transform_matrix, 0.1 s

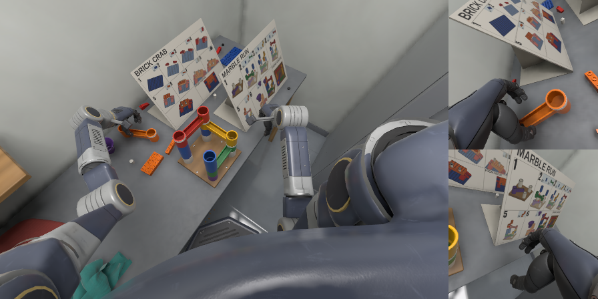R 443 -300 146, 0 0 -100, 97 -24 0, 52, tips 15 13 125, 24 80 126, 6 80 126, -10 40 66, -22 40 59. L 644 201 85, 0 0 -100, -87 49 0, 52, tips 15 -13 124, 24 -80 125, 7 -81 126, -10 -40 66, -21 -39 59. Base. Camera 93 -20 784, 42 -14 -90, -31 -95 0
right matrix: 0.236 0.972 -0.001 0.443 0.972 -0.236 -0.001 -0.300 -0.001 0.000 -1.000 0.146; gripper: 0.052; thumb: 0.015 0.013 0.125; index: 0.024 0.080 0.126; middle: 0.006 0.080 0.126; ring: -0.010 0.040 0.066; little: -0.022 0.040 0.059
left matrix: -0.488 -0.873 0.000 0.644 -0.873 0.488 -0.003 0.201 0.003 -0.001 -1.000 0.085; gripper: 0.052; thumb: 0.015 -0.013 0.124; index: 0.024 -0.080 0.125; middle: 0.007 -0.081 0.126; ring: -0.010 -0.040 0.066; little: -0.021 -0.039 0.059
base: 0.000 0.000 0.000

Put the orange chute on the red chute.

right matrix: 0.236 0.972 -0.001 0.444 0.972 -0.236 -0.001 -0.300 -0.001 0.000 -1.000 0.146; gripper: 0.053; thumb: 0.015 0.012 0.125; index: 0.024 0.081 0.126; ring: -0.010 0.041 0.065; little: -0.021 0.040 0.059
left matrix: -0.488 -0.873 0.000 0.644 -0.873 0.488 -0.002 0.201 0.002 -0.001 -1.000 0.083; gripper: 0.050; thumb: 0.015 -0.015 0.124; index: 0.024 -0.078 0.125; middle: 0.007 -0.078 0.126; ring: -0.010 -0.040 0.065; little: -0.021 -0.039 0.060
